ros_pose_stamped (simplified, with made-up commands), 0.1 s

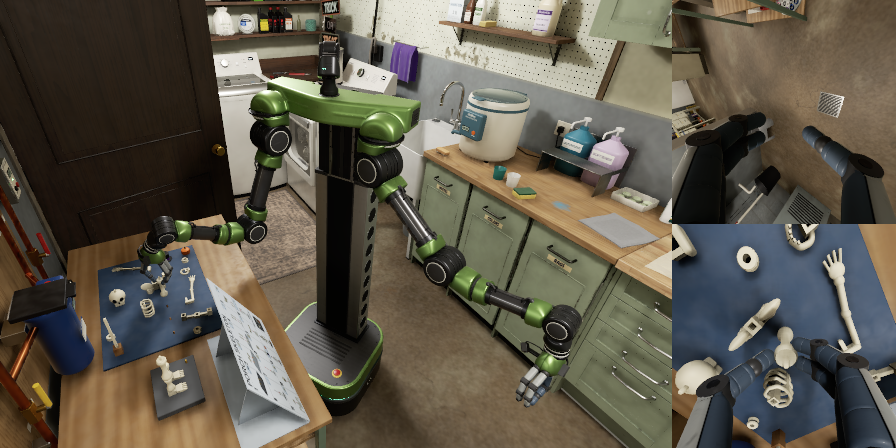R 536 -422 90, 0 0 -100, -49 87 0, 19, tips 0 -19 145, 12 18 147, -12 18 147. L 329 834 107, 60 -17 -78, -65 46 -60, 40, tips 0 29 146, 12 -28 147, -12 -28 147. Base. Camera 1127 684 1069, -72 -42 -55, -52 85 2
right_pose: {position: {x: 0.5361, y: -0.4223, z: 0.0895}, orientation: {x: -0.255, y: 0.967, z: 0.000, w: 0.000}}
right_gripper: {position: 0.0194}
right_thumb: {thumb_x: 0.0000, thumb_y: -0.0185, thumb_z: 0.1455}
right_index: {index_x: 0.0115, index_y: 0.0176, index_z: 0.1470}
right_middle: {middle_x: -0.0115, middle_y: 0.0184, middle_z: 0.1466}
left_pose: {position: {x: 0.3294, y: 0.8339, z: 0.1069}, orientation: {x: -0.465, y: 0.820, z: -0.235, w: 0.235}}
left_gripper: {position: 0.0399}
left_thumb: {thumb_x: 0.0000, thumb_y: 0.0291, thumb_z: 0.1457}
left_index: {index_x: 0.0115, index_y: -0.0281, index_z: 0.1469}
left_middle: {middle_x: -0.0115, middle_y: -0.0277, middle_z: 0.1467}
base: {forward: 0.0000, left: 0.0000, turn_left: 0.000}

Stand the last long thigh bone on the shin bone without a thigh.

right_pose: {position: {x: 0.5360, y: -0.4221, z: 0.0879}, orientation: {x: -0.255, y: 0.967, z: 0.000, w: 0.001}}
right_gripper: {position: 0.0033}
right_thumb: {thumb_x: 0.0000, thumb_y: -0.0103, thumb_z: 0.1415}
right_index: {index_x: 0.0115, index_y: 0.0115, index_z: 0.1440}
right_middle: {middle_x: -0.0115, middle_y: 0.0121, middle_z: 0.1441}
left_pose: {position: {x: 0.3294, y: 0.8339, z: 0.1070}, orientation: {x: -0.465, y: 0.820, z: -0.235, w: 0.235}}
left_gripper: {position: 0.0400}
left_thumb: {thumb_x: 0.0000, thumb_y: 0.0284, thumb_z: 0.1459}
left_index: {index_x: 0.0115, index_y: -0.0285, index_z: 0.1468}
left_middle: {middle_x: -0.0115, middle_y: -0.0274, middle_z: 0.1470}
